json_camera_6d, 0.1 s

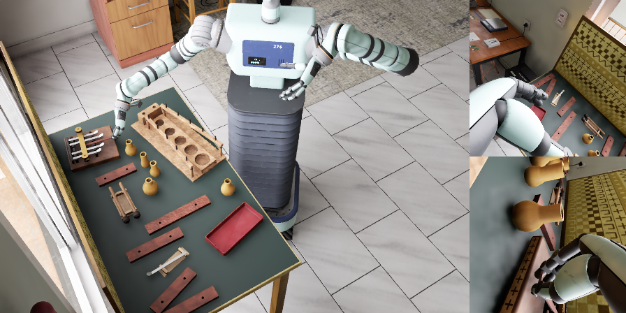R -503 -88 1980, -51 69 52, 20 68 -71, 6, tips 11 28 105, 18 46 106, 4 47 105. L 143 -224 1394, -83 12 55, 3 -97 25, 81, tips 13 10 103, 18 -89 104, 3 -89 105. Base. Camera 1535, -1 -62 -78
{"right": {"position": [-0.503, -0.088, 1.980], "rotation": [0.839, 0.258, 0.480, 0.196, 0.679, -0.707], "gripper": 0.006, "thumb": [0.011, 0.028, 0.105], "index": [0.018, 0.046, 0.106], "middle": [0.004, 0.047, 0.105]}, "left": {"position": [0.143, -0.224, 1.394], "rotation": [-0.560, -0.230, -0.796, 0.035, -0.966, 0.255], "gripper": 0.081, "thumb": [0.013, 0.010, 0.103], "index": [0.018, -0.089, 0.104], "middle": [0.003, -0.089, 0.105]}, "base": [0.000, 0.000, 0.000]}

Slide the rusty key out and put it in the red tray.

{"right": {"position": [-0.491, -0.092, 1.982], "rotation": [0.840, 0.255, 0.478, 0.196, 0.679, -0.708], "gripper": 0.000, "thumb": [0.014, 0.039, 0.102], "index": [0.017, 0.038, 0.103], "middle": [0.004, 0.044, 0.104]}, "left": {"position": [0.143, -0.223, 1.394], "rotation": [-0.560, -0.230, -0.796, 0.035, -0.966, 0.255], "gripper": 0.081, "thumb": [0.013, 0.010, 0.103], "index": [0.018, -0.089, 0.104], "middle": [0.003, -0.089, 0.105]}, "base": [0.000, 0.000, 0.000]}
